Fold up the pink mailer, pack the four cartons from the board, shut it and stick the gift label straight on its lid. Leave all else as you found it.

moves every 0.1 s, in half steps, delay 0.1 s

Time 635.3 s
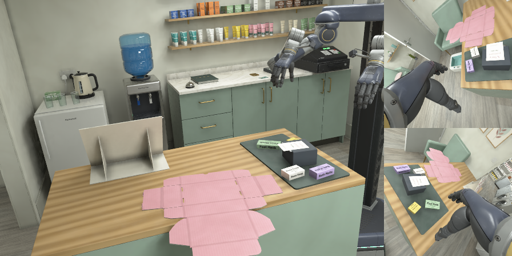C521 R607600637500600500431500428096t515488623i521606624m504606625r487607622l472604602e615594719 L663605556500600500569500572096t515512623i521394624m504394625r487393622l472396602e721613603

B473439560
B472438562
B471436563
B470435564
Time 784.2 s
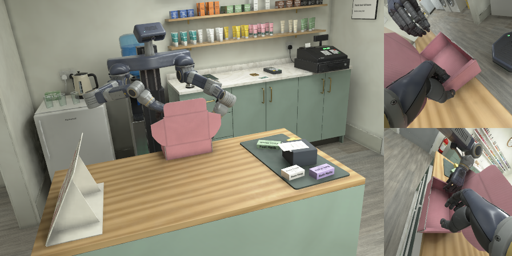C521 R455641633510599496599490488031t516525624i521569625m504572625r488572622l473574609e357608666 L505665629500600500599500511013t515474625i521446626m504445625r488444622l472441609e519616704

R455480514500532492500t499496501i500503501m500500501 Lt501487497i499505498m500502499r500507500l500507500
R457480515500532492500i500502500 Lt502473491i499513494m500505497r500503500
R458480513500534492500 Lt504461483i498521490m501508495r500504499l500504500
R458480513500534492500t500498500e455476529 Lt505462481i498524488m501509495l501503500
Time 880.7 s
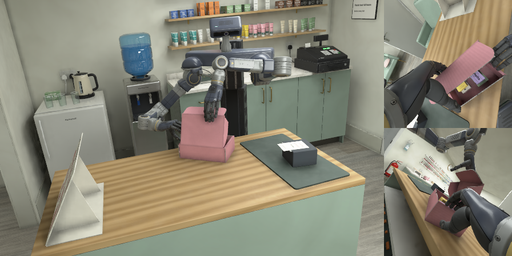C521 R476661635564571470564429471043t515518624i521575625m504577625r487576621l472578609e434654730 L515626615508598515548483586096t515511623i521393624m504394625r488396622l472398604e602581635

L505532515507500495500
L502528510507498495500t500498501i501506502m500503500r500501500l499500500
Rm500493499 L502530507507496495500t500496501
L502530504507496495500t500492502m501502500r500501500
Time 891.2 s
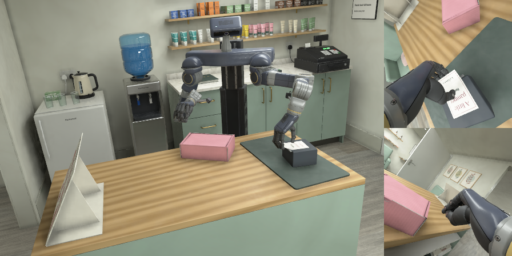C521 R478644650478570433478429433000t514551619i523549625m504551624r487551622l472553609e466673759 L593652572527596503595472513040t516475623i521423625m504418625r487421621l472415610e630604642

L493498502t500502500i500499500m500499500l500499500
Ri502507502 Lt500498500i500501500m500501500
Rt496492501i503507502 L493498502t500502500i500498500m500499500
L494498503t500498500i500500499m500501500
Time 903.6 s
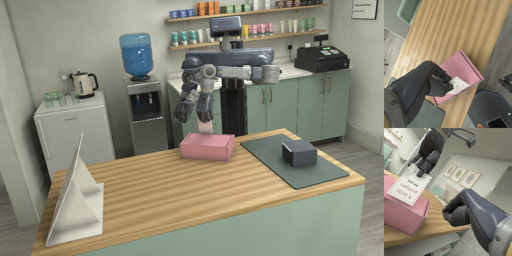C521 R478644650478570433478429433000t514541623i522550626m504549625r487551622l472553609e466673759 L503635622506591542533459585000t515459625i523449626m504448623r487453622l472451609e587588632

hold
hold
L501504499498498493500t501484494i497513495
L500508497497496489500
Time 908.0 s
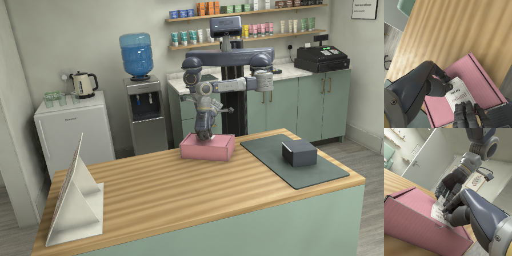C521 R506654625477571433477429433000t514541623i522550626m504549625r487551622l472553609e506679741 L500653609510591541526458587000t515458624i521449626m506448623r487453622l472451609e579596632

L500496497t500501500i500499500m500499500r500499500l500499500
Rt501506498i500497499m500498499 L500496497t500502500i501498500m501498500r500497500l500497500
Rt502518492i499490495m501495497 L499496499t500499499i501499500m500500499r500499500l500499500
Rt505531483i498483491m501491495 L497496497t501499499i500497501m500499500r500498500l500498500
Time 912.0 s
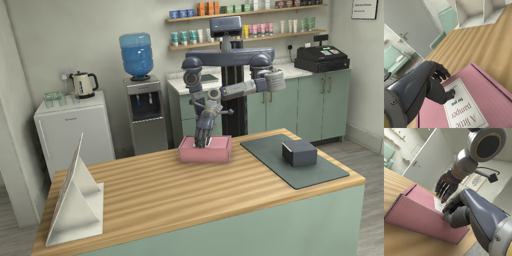C521 R506656625477570433477429433000t512543621i521550625m504550626r487551622l472553609e503679742 L497655597482598492530513595038t516474623i521422625m504421625r487422622l472420609e592597631

R484478512 Lt499520501m500501500
R468466520500496500500 Lt499520501
R458472516497486500500t499498501i500501500m500501500r500501500l500502500 Lt498520500
R454484509494474497500t499494501i500505500m500504499r500505500l500505500 L502508507t498518500
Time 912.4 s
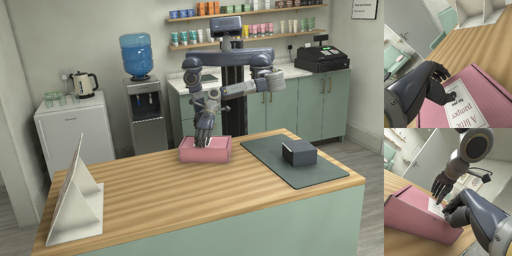C521 R502651628479570432479429433000t512542621i522550625m504550626r487551622l472553609e502679742 L497654596482598493530513595045t516482624i521422625m504422625r487422622l472420609e592596631

R452492505493466496500t499492501i500505500m500506500r500506500l500506500 L500496508501498499500t498516500e496488502
R451498504491464498500t499492501i500509501m500507500r500506500l500506500 L501484514503496497500
R452498502491462498500t500496501i500509501r500504500 L503480530505488494500t500501500
R453496501491462498500t501498501i500509501m500503500r500503500l500503500 L506488541511482491500t501490500
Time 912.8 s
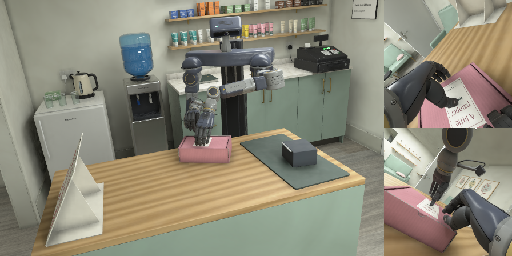C521 R491650628498567426495426433005t511534623i521551626m504557625r487557621l472559609e482680746 L497652599484599494528510596061t514498624i521422625m504422625r487422622l472420609e592594631

R456496501490466496500t502499501i500509501r500502500e348442525 L505502534510486492500t501487500
R459498501493468496500t502500501i500508500m500501500e352420523 L501512520507492495500
R465498500494472497500t502499501i500506499m500502500r500502500l500502500e361400517 L502514510504496498500
R472498499494476497500e369380505 L503512506501498499500t500498500
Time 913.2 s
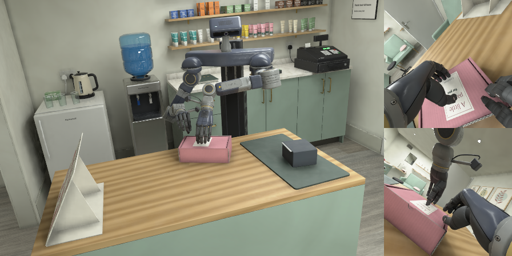C521 R482649628518562424511422439011t513533624i521558627m504559625r487560621l472562609e450667751 L498653605489599499519503598049t515486624i521422625m504422625r487422622l472420609e588593631

R473500500496478496500 L503512503
R470500500496480496500t501499500i500503500m500502500r500502500l500502500
R464498498494478497500e419332459 L503494503
R464498498493474499500t501500500i500501500m500501500r500501500l500501500e449350446 L503482503
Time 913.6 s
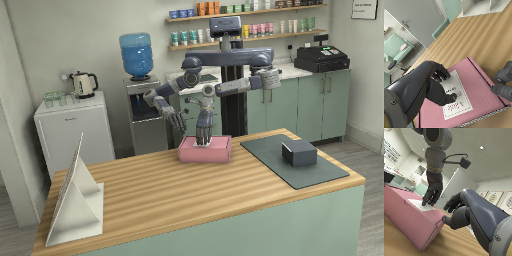C521 R476649627532559426519419444015t514532624i521561626m504561625r487562621l472564609e423636750 L498655605489599499518503598047t515485624i521422625m504422625r487422622l472420609e587594631

R463496496493468499500t501499500i500502500m500502500r500502500l500502500e473380440 L501478514
R459496498491464498500t501500500i500500499m500501500r500501500l500501500e488410438 L497486533
R456496501491462498500t500497500i500503500m500503500r500503500l500503500e497438435 L496500537
R456494504491462498500t500499500i500501500m500501500r500501500l500501500e502468438 L497510527
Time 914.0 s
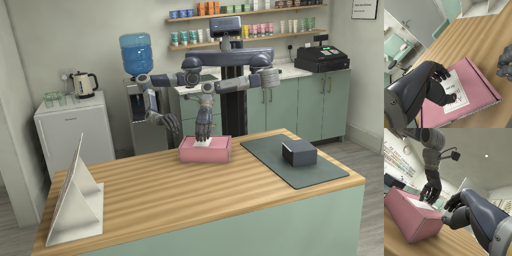C521 R467648627551554433530416455017t515531624i521563625m504563625r487564621l472566609e416609738 L497652609489599499518503598048t515485624i521422625m504422625r487422622l472420609e586592631

R459494506496466502500t500496500i500504500m500504500r500504500l500503500e506476446 L499518516
R462494509502474507500t500499500i500501500m500501500r500501500l501500500 L502520507
R464490513508480515500t500495500i500505500m500505500r500505500l500505500 L504498504e500498500
R465486517517486523500e506448487 L506466503e503478503
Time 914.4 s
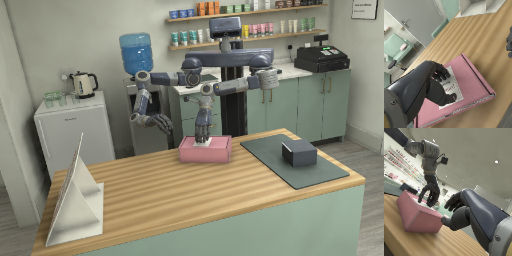C521 R458648628563555446542417464023t515528624i521566625m504566625r487567622l473568609e417601727 L496655612489599499518503598047t515485624i521422625m504422625r487422622l472420609e585594631

R477490514515494519500e503468503 L506460500
R490494508506498508500e497510516
Re494534519 L503496503
Re494542519 L501500501
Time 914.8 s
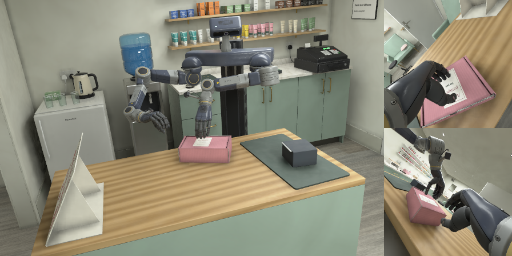C521 R453646631559566453553425461030t515525624i521569625m504570626r487570622l472572609e417596728 L497649612490599499518503598048t515485624i521422625m504422625r487422622l472420609e586590632

R496496504503500506500t500497500i500503500m500503500r500503500l500503500e495528517 L516492503499502501500t500507500i500492500m500492500r500492500l500492500
R482490516511496518500e501482511 L547476510493508502500t500516500i500484500m500484500r500483500l501488499
R474486525517492526500t500495500i500505500m500505500r500505500l500505500e506448497 L574468516490514502500t500522500i500477500m500477500r500477500l501483496
R470486527520492529500r500503500e508444494 L592472518487518502500t500521499i500482500m500479500r500479499l501487495
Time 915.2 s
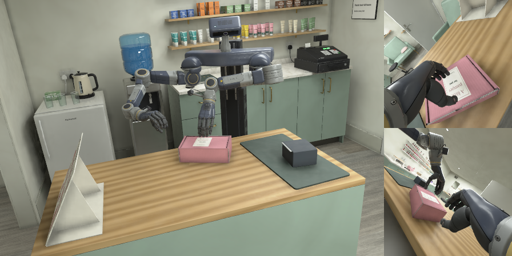C521 R450646633554573459560432458035t515522624i521572625m504572626r487573622l472575609e416599732 L503647614489599496523506597069t515495625i521411626m504411626r487410622l472409609e591588632

R477488520517494523500e506466497 L577484516490514502500l499489494
R488494511509496511500e499506504 L539494511i500496499
Re493536507 L509498502500502500500
Re493542510 Lt500501500
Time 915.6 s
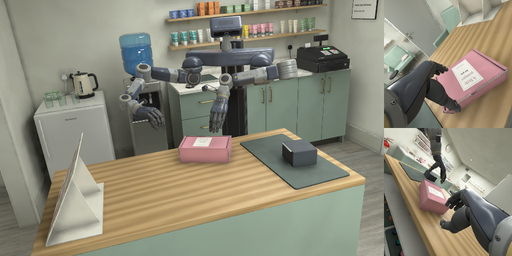C521 R445644637545583468570445454041t514519624i521575625m504575626r487575622l472577609e417592733 L516643616487599492530512595096t515512623i521396625m504394626r487394621l473399604e608585635

R497498503501500501500t501497500i500503500m500502500r500503500l500503500e496532510 L509498502499502499500
R489494512509496514500e500504500 L546492512494508500500i500499500e553520510
R476490521517494523500t500496500i500504500m500504500r500504500l500504500 L582484517490516502500e600536526
R467490522518494527500t500496500i500503500r500503500 L599480519487518502500e620552541
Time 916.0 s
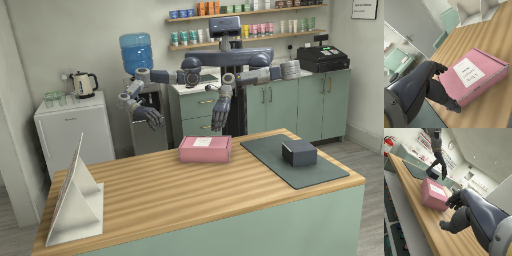C521 R442644638540587473574451453045t515517624i521577625m504577626r487578622l472580609e416598735 L521642617487599490535514593096t515512623i521394624m504394626r487394621l473399604e613586636

R467494519518496525500m500503500e506468484 L589482518487516502500
R479496511512498514500e501498490 L549490512
Re497518497
R494502503501500501500t500498500i500502500m500502500r500502500l501502500e496526502 L501500501499502499500
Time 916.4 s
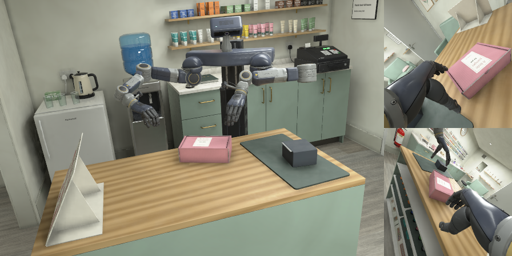C521 R436643642528595483581467451051t515514624i521580625m504580626r487580622l472582609e417591733 L536639620484597484542521588096t515512623i521396625m504394626r487394621l473399604e634593646

R474502511508508510500e499502507 L536494505494508500500
R452500521518516519500t500497500i500503500m500502500r500503500l500503500e505472507 L577484516490514502500
R440500524522518523500m500502500l500503500e506474503 L597480523487516502500
R436506523522518523500t500497500i500503500m500503500r500503500e503492497 L599482522487518502500
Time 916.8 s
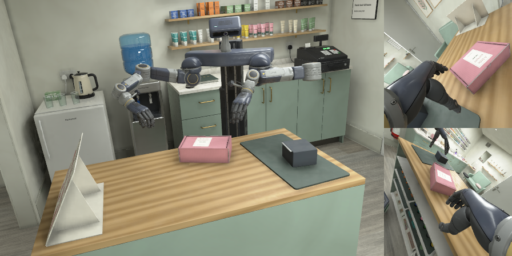C521 R427645645518598491579480442056t515512624i521582625m504582626r487583622l472585609e417591734 L546637622483596480549526583096t515512623i521396625m504394626r487394621l473399604e645594655

R430510518522520523500t500497500r500503500e500506492 L596484519490518502500
R427514515524520524500i500503500m500503500l500502500e499508483 L589484518490518502500
R429514516524520524500t500497500i500503500r500503500l501500501e501508484 L554488511492512500500
R429512516522520523500t500497500i500503500m500503500l500503500e502504480 L521494503
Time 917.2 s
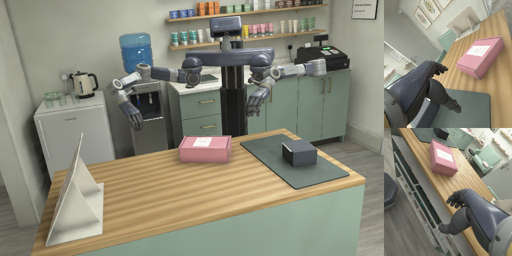C521 R411647649500600507571504429062t515509624i521585626m504585626r487586622l472588609e418591733 L566634626479594474559534574096t515512623i521396625m504394626r487394621l473399604e663597689

R427512515522518523500t500497500i500503500r500503500l500501500e503502473 L504500498500500500500
R429514516524518524500t500497500m500503500r500503500l500503499e504500469
R430514518524520524500t500497500i500502500m500503500r500503500l500503499
R433510518521518524500i500502500
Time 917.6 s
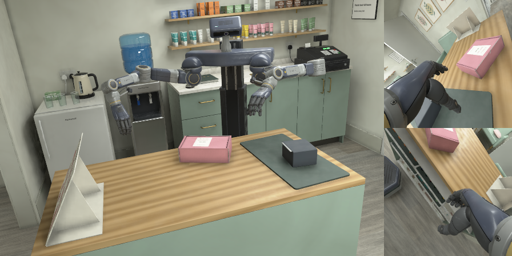C521 R394650653486596525556529423068t515505624i521588626m503588626r487589622l473590609e418592728 L567634625478594473559534573096t515512623i521396625m504394626r487394621l473399604e664598693

R457504512512510516500
R486500506505504507500
hold
hold
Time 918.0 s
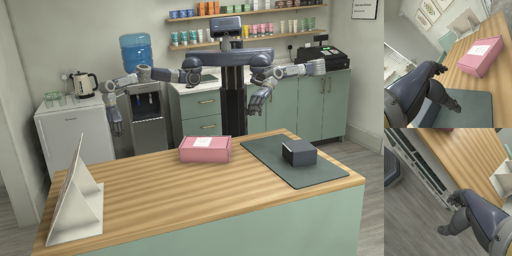C521 R386651655479592534548540422071t515504624i521590626m503590626r487590622l473592608e419591723 L567633625478594473559534573096t515512623i521396625m504394626r487394621l473399604e664597693

hold
R501494501 L501494501
R501484501e501488496 L501486501e501492496
R503474500e500476497 L503474503e500482497
R501464501e500466497 L502464504e500468497
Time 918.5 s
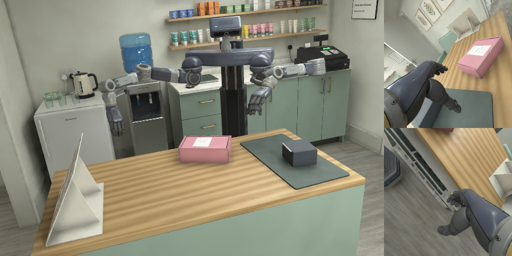C521 R386650655479592534548540422071t515504624i521590626m503590626r487590622l473592608e419589723 L567632625479594473559534573096t515512623i521396625m504394626r487394621l473399604e664597693

R503456503e500460497 L502456504e500458497
R501448501e501454496 L501448501e500452497
R501446501e501452496 L501446501e500450497
R501450501e501454496 L501450501e500452497
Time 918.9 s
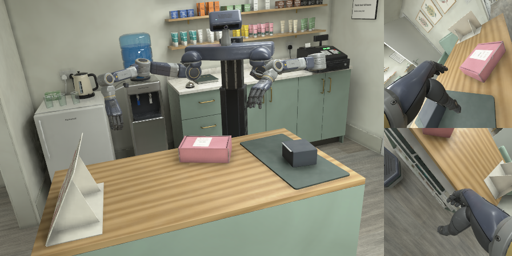C521 R386640655479592534548540422071t515504624i521590626m503590626r487590622l473592608e419580723 L567622626478594473559534573096t515512623i521396625m504394626r487394621l473399604e664588693

R501454501e500458497 L501456501e500456497
R501456501e500458497 L501458501e500458497
R503454503e500456497 L500454503e500456497
R503458503e500458497 L500456503e500458497
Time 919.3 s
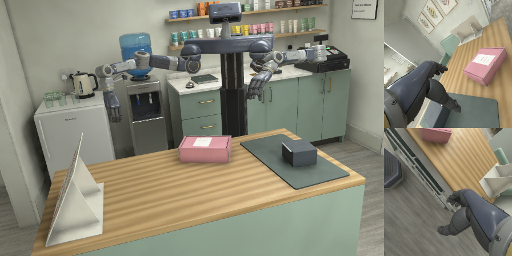C521 R386630655479592534548540422071t515504624i521590626m503590626r487590622l473592608e419570723 L567612626479594473559534573096t515512623i521396625m504394626r487394621l473399604e664578693

R500458503e500462497 L501458501e500460497
R500458503e501462496 L501458501e500460497
R501464501e501464496 L501464501e500464497
R501464501e500466497 L503464503e500464497
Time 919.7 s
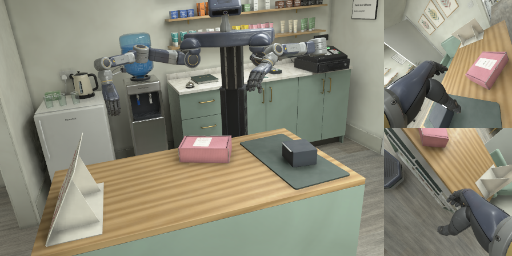C521 R386621655479592534548540422071t515504624i521590626m503590626r487590622l473592608e419561723 L567603626478594473559534573096t515512623i521396625m504394626r487394621l473399604e664568693

R501458501e500462497 L503458503e500460497
R503454503e500458497 L503456503e500456497
R503454503e500456497 L500456503e500456497
R503456503e501458496 L500456503e500456497
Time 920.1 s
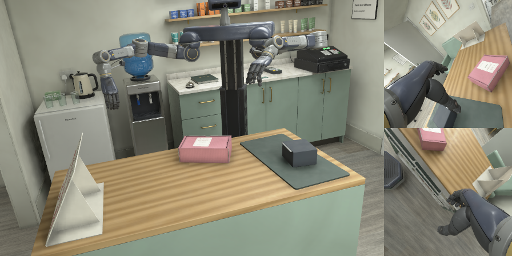C521 R386612655479592534548540422071t515504624i521590626m503590626r487590622l473592608e419552723 L567594626479594473559534573096t515512623i521396625m504394626r487394621l473399604e664560693

R501462501e501464496 L501462501e500462497
R501466501e500468497 L503466500e500466497
R500470503e500468497 L501472501e500468497
R500478503e500474497 L502480504e500476497
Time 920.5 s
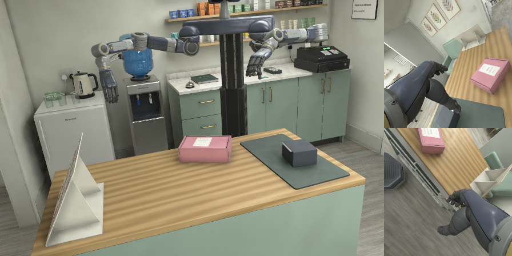C521 R386603655479592534548540422071t515504624i521590626m503590626r487590622l473592608e419543723 L567585625479594473559534573096t515512623i521396625m504394626r487394621l473399604e664551693

L502490504
hold
hold
hold
